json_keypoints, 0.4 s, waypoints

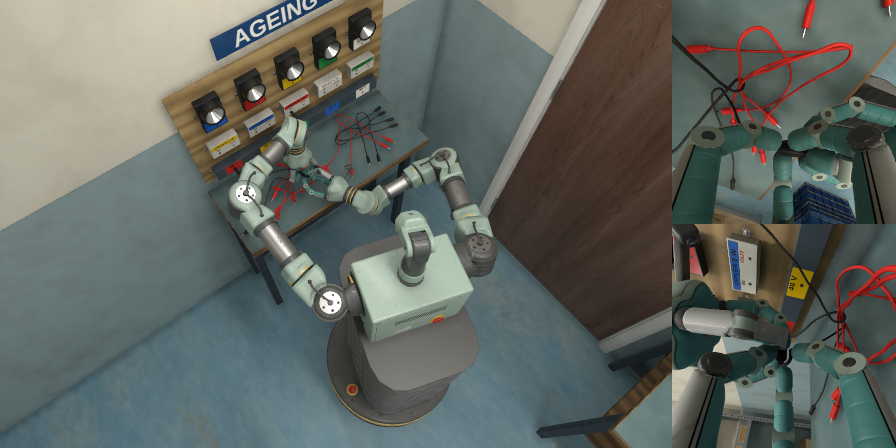R 546 143 933, 71 70 0, -21 22 -95, 18, tips 0 -16 147, 15 8 146, -15 8 147. L 573 162 928, 1 0 -100, -17 -99 0, 10, tips 0 13 131, 10 -5 132, -12 -9 132. Base. Camera -329 277 2298, 44 -11 -89, -31 -95 -3
{"right": {"points": [461.1, 58.6, 932.6, 550.5, 138.8, 951.1, 542.5, 147.1, 915.0], "thumb": [0.0, -16.4, 146.5], "index": [15.0, 8.5, 146.2], "middle": [-14.8, 8.4, 147.1]}, "left": {"points": [571.9, 162.4, 1048.3, 570.2, 147.3, 928.3, 575.3, 177.0, 928.3], "thumb": [0.0, 12.8, 131.1], "index": [10.0, -5.3, 131.8], "middle": [-12.4, -8.5, 131.8]}, "base": [0.0, 0.0, 0.000]}

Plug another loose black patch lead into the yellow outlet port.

{"right": {"points": [467.0, 64.4, 933.5, 555.3, 145.7, 947.3, 549.5, 151.7, 921.0], "thumb": [0.0, -15.4, 146.6], "index": [8.9, 5.4, 146.7], "middle": [-8.1, 4.4, 146.5]}, "left": {"points": [571.2, 161.1, 1048.1, 570.2, 151.0, 928.1, 573.6, 170.7, 928.1], "thumb": [0.0, 12.3, 130.9], "index": [2.9, -6.3, 127.8], "middle": [-3.2, -3.3, 125.1]}, "base": [-0.1, 0.1, 0.001]}
